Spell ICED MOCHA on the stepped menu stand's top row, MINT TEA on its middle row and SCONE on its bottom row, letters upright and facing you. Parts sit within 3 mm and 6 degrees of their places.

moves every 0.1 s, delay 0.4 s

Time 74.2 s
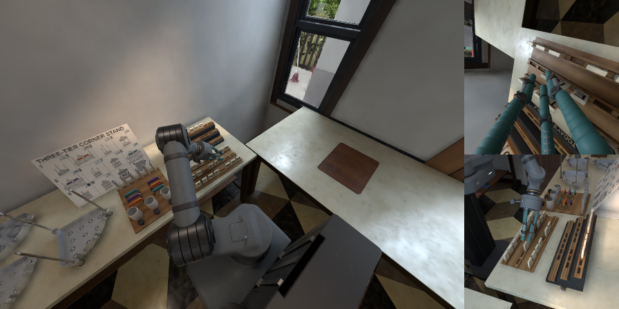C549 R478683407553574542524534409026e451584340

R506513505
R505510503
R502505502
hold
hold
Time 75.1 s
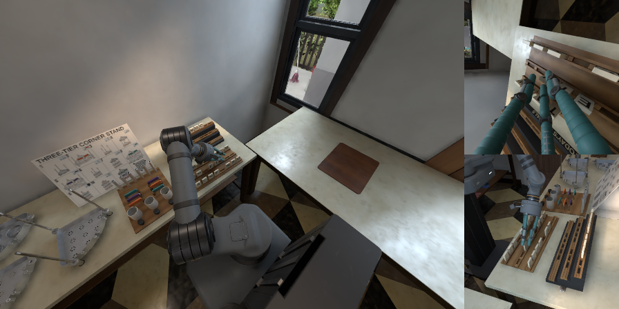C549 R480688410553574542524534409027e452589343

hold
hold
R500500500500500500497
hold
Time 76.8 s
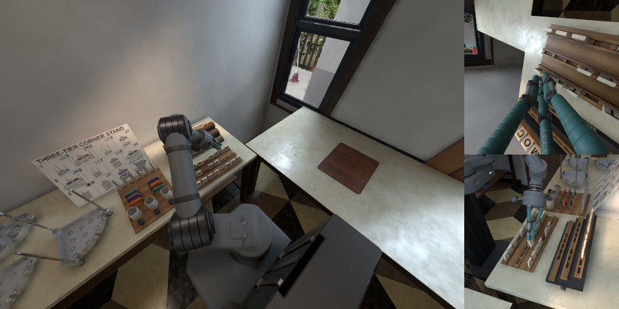C549 R475671424546576545521540411011e453578347

R481486545505499507500
R481489545505499506500
R480491545504499506500
R479494544504499506500
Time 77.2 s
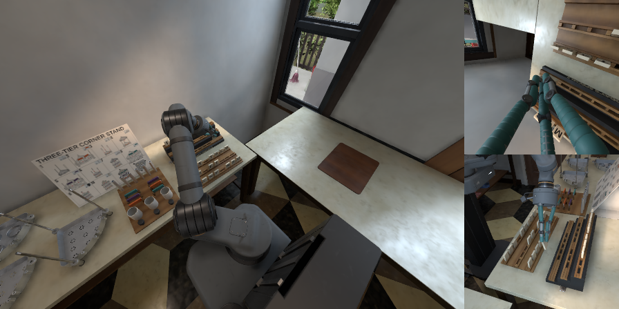C549 R467663443539578549517547413011e453581357

R480499541504499506500
R483504531504500505500
R488508522503500504500
R492510511
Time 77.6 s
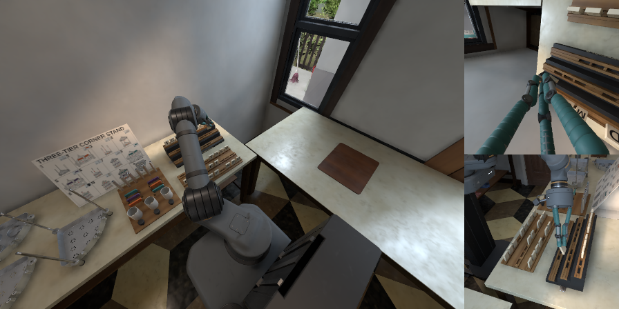C549 R458659462532578554513552416011e454588369

R498509504501499501500
hold
R500501500
hold
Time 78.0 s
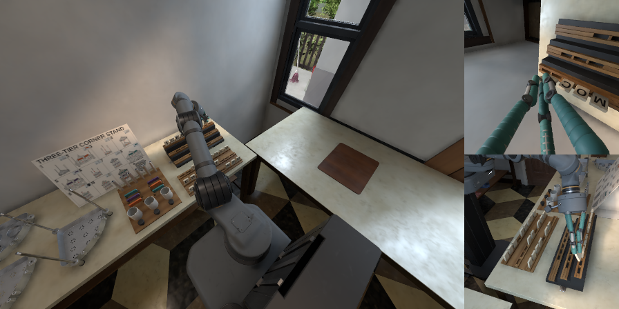C549 R453662472528578556510556417011e455598377

hold
hold
R499502500
R499504501
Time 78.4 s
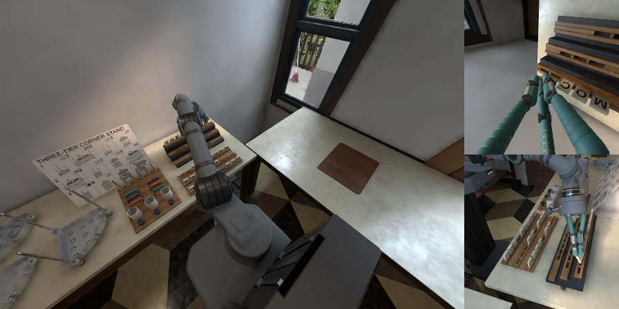C549 R453663472527578557510556418011e455598376

R500506501
R500506500
R501504500
R502502501
R502502501502500499500
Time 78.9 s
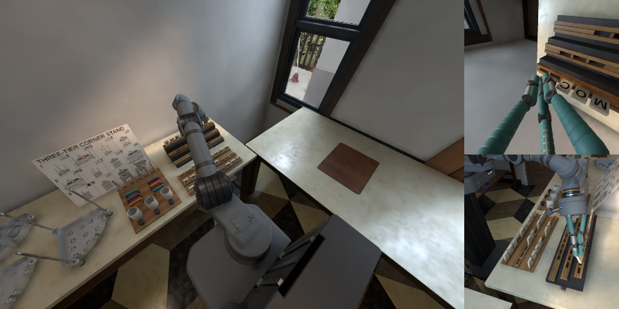C549 R452664472527578557510556418011e455599377

R500503500503500497500
R498503499503500496500
R496502501502500498500
R495501502
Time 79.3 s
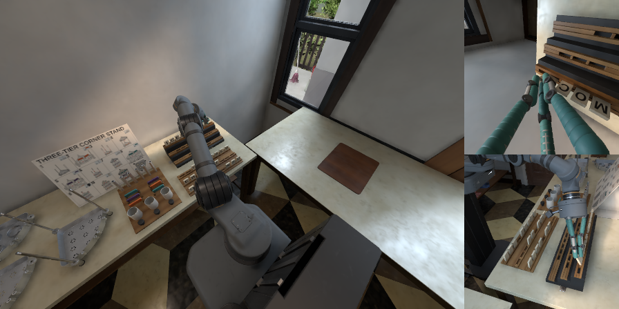C549 R453666473527578557510557418011e455600377

R494501504501500500500
R493501505502500500500
R492501505
R491501505502499501500
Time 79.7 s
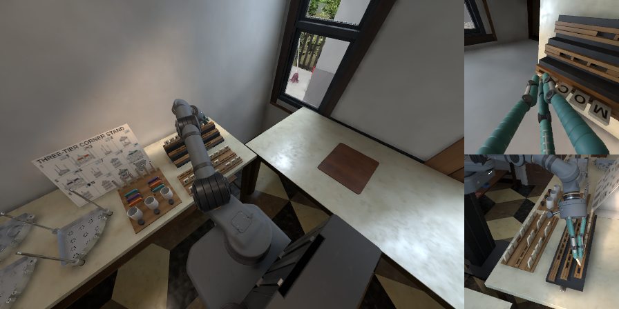C549 R452667473531574560512559420011e453602376

R491501506
R492502505503499501500
R494504503503499500500
R496504501
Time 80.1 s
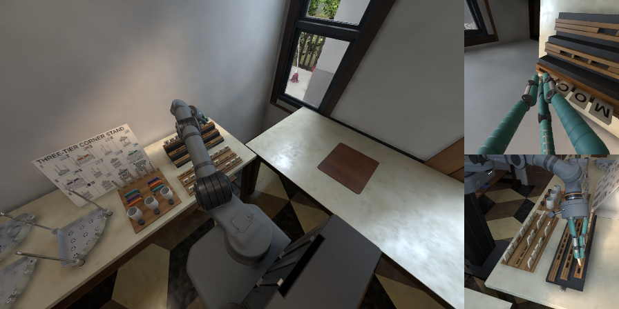C549 R451667474532573560512560421012e452605377

R497502501501499500500
hold
hold
R500501501500500500500
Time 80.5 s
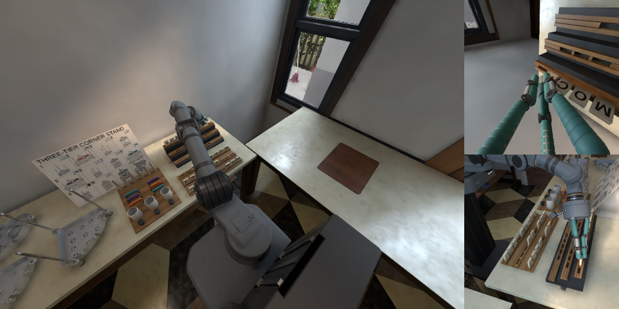C549 R450668474532571562513562423013e451606376

hold
hold
hold
R500500500500500500500
hold
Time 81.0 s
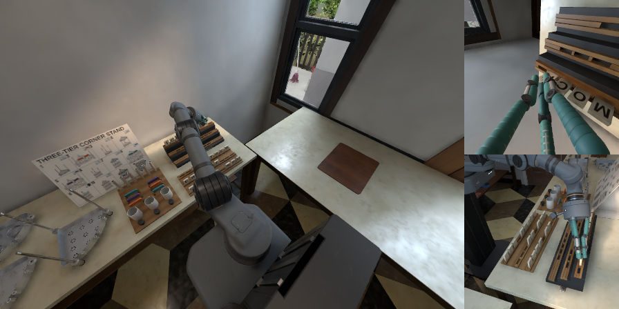C549 R450668474533571563514562423013e451606376

hold
hold
R500501501500500500514
hold
hold
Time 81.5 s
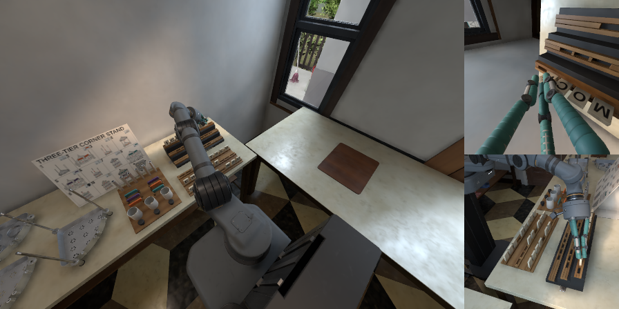C549 R450668474533571562514562423013e451606376

hold
hold
hold
R500500501
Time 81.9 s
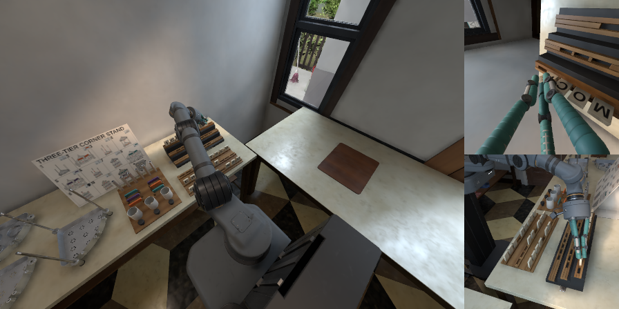C549 R450668474533571562514562423013e451606376

hold
R499498500
R499492501500499501500
R499487499
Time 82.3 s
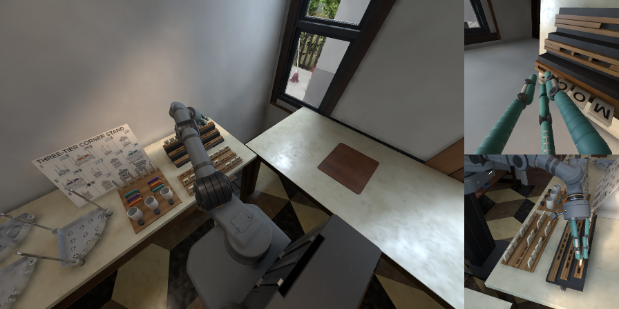C549 R450668474533571562514562423027e451606376

R503487488499500499500
R507493475497501497500
R511502464495501495500
R515510458494501494500
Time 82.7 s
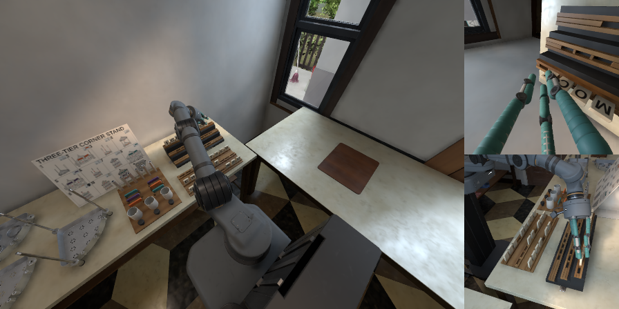C549 R450665474532571563514562423027e451604375

R517516455493501494500
R517518455493501493500
R516520456493501493500
R516521456493502493500
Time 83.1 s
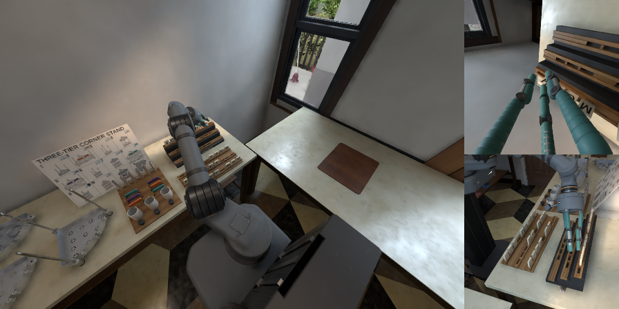C549 R454665460536573558517556419027e449593366

R516521456493502493500
R515521457493501493500e496502483
R513519461494501494500
R512517466494501495500
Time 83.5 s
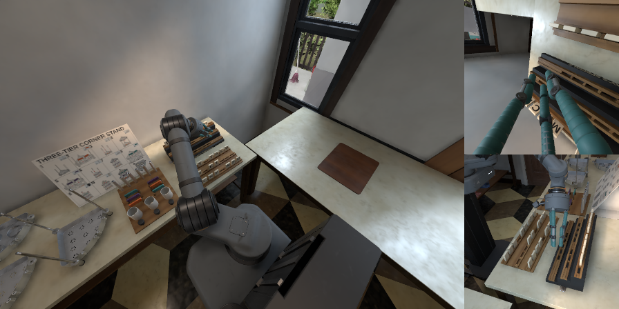C549 R461673441543574551521547414027e447588357

R509513475495501496500
R506509483497501497500
R503505491
hold
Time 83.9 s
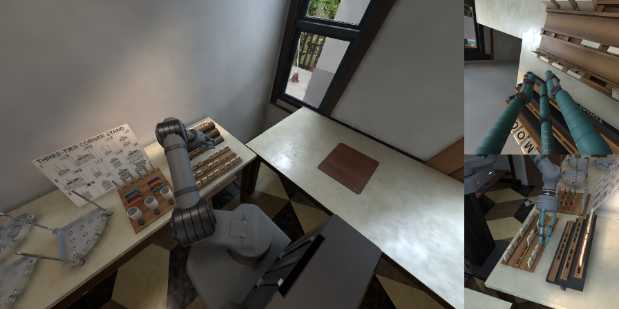C549 R467681424550574544525537410027e446588350

hold
hold
R502506502
R505512504
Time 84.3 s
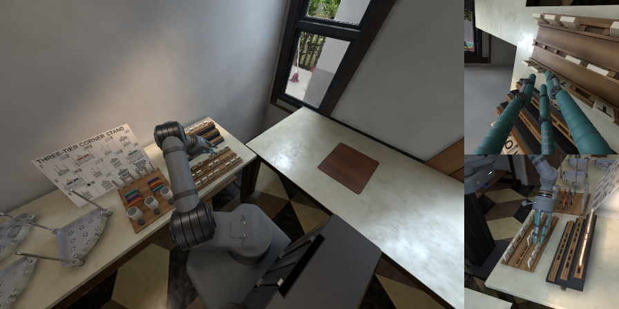C549 R468683420552574542525534409027e446589349

R506514505
R505510504
R502505501500500500500
hold
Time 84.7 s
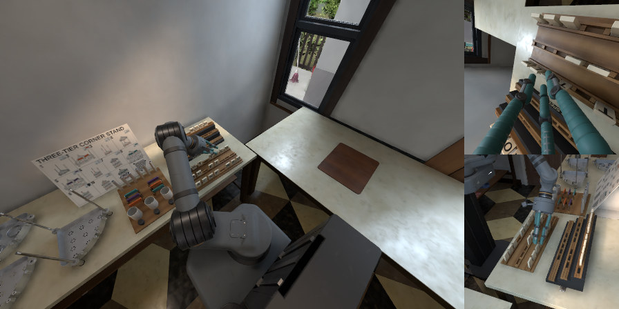C549 R469686421552574542525534409027e446591351

hold
hold
R500500501500500500482
hold
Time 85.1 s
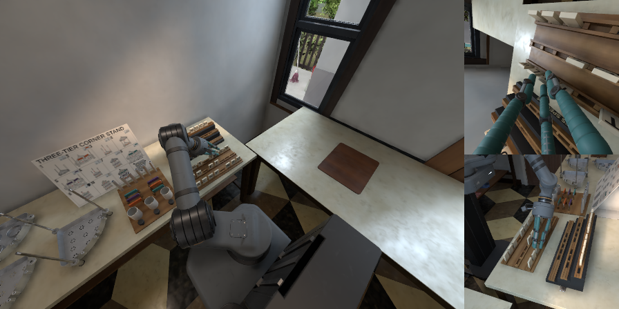C549 R471689421553574542524534409027e446593352

hold
hold
hold
hold
R500497500500500500497
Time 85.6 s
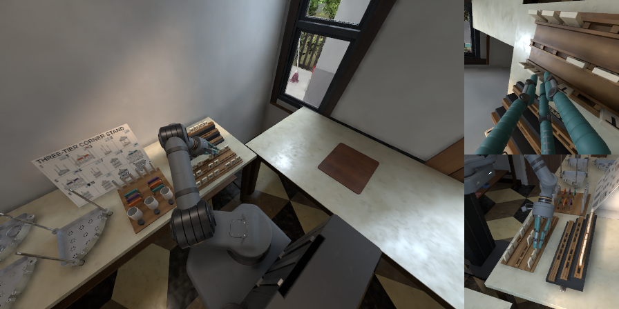C549 R471689422553574542524534409012e446593352

R500490500
R499482504501500501500
R497477510502500503500
R494474521503500505500
R492473534504500507500
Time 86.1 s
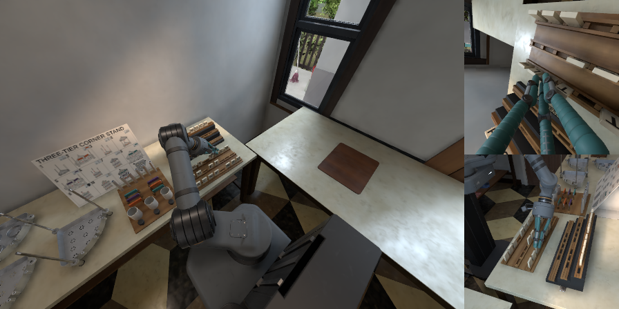C549 R471688422553574542524534409011e447592351

R492475542504500507500
R492476545505500508500
R492478546505500508500
R493478546505499508500
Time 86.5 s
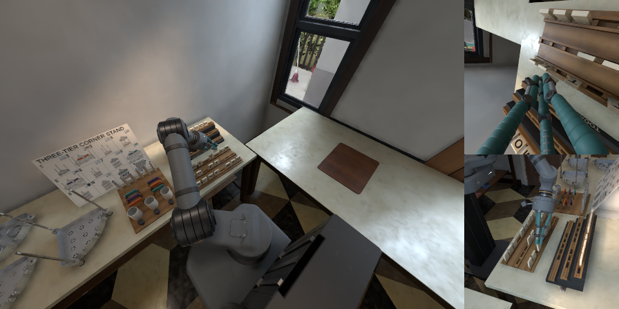C549 R469677428548575545523539411011e449585353

R495480547506499508500
R496481548506499508500
R495484547505500508500
R495488546505500507500
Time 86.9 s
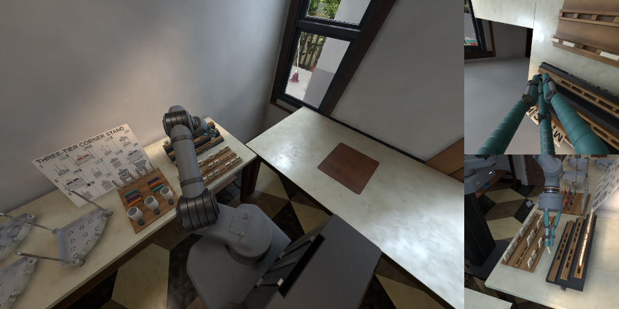C549 R465667448540577549517546413011e453585363

R494497539505499507500
R492508527504499505500
R492512515503499503500
R494511506
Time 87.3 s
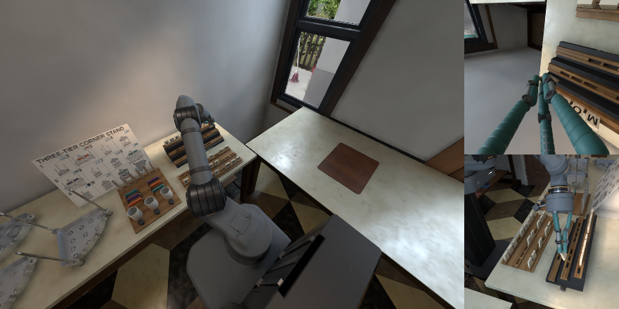C549 R463659468531578555511554417011e459590375

R498507502
hold
hold
hold
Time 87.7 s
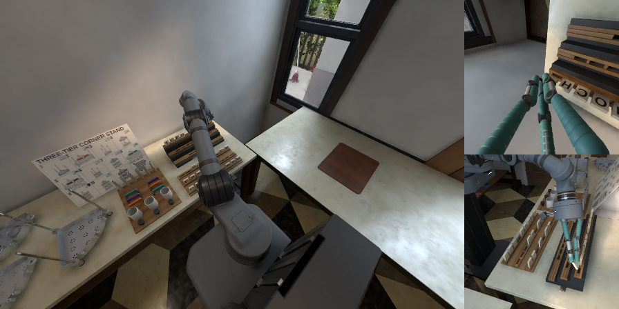C549 R460662477526577558508558419011e461598380

hold
R500501499
R499503500
R498505500
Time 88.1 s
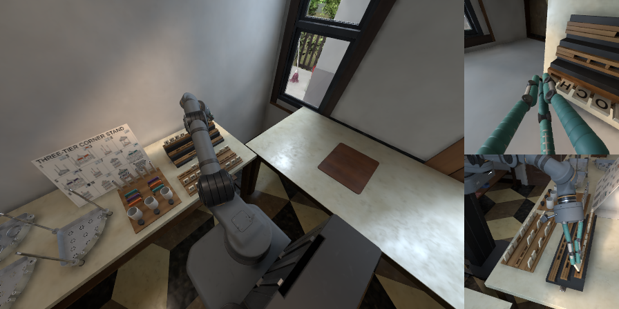C549 R460663478526577559509559420011e461599380

R499506500
R501505500
R502502501
R502501501501500500500
R501503500502500498500e495507495
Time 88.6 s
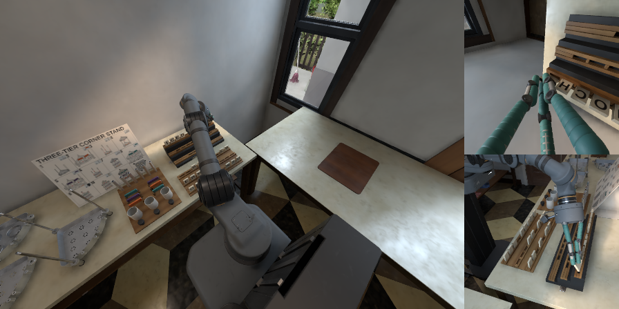C549 R460665478526577559509559420011e460600380

R498504499503500497500e492508493
R497503500503500497500
R496501502
R495501503501500500500
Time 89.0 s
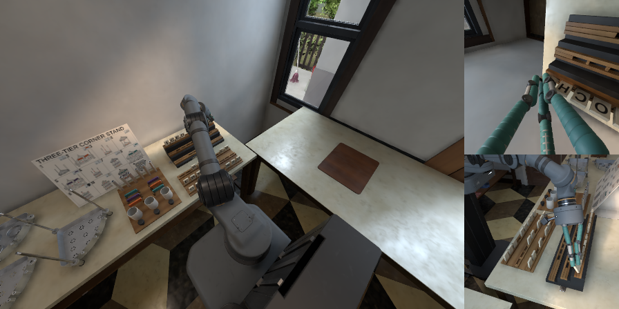C549 R460666478526576560509560420011e459601379

R494501505
R492501505501500501500
R491500506502499501500
R490501506
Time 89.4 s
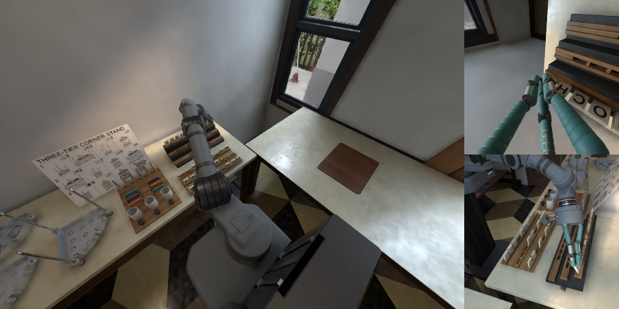C549 R459667478529573562511562422011e457603378

R489501506503499501500
R490502506
R492503504503498501504
R496504502
